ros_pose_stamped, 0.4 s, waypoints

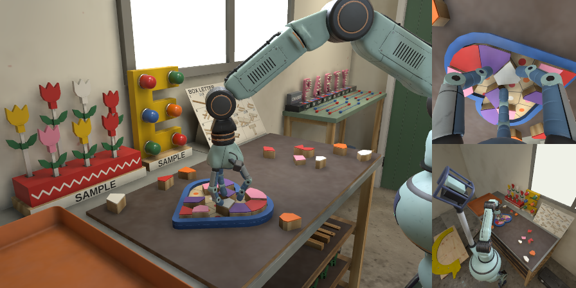R 429 392 72, -7 -3 -100, 88 48 -7, 45, tips 0 -30 147, 26 15 147, -27 15 147. Base. Camera -68 1036 481, 61 -73 -31, -77 -64 -2
pose: {position: {x: 0.4288, y: 0.3919, z: 0.0724}, orientation: {x: -0.511, y: -0.859, z: 0.030, w: 0.020}}
gripper: {position: 0.0448}
thumb: {thumb_x: 0.0000, thumb_y: -0.0300, thumb_z: 0.1466}
index: {index_x: 0.0264, index_y: 0.0155, index_z: 0.1465}
middle: {middle_x: -0.0267, middle_y: 0.0150, middle_z: 0.1468}
base: {forward: 0.0000, left: 0.0000, turn_left: 0.000}

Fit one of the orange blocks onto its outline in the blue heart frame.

pose: {position: {x: 0.4244, y: 0.3909, z: 0.0824}, orientation: {x: -0.526, y: -0.850, z: 0.032, w: 0.017}}
gripper: {position: 0.0468}
thumb: {thumb_x: 0.0000, thumb_y: -0.0320, thumb_z: 0.1466}
index: {index_x: 0.0265, index_y: 0.0155, index_z: 0.1465}
middle: {middle_x: -0.0271, middle_y: 0.0151, middle_z: 0.1468}
base: {forward: 0.0000, left: 0.0002, turn_left: 0.000}
